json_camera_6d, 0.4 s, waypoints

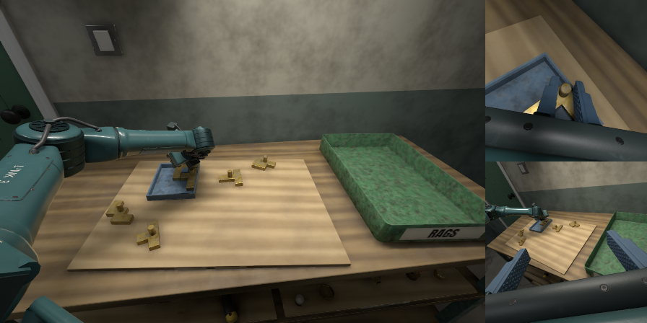R 450 -51 175, -61 -17 77, 77 -32 55, 110. L -223 -2 735, -55 25 80, 69 -41 60, 21. Base. Head 23 35. Camera 468, 0 -82 -57
{"right": {"position": [0.450, -0.051, 0.175], "rotation": [-0.155, -0.932, -0.329, 0.773, -0.321, 0.547], "gripper": 0.110}, "left": {"position": [-0.223, -0.002, 0.735], "rotation": [-0.479, -0.876, -0.048, 0.687, -0.409, 0.601], "gripper": 0.021}, "base": [0.000, 0.000, 0.000], "head": [0.406, 0.602]}

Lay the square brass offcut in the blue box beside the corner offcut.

{"right": {"position": [0.450, -0.051, 0.175], "rotation": [-0.155, -0.932, -0.329, 0.773, -0.322, 0.547], "gripper": 0.110}, "left": {"position": [-0.207, -0.039, 0.711], "rotation": [-0.481, -0.876, -0.044, 0.688, -0.408, 0.601], "gripper": 0.021}, "base": [0.000, 0.000, 0.000], "head": [0.404, 0.602]}
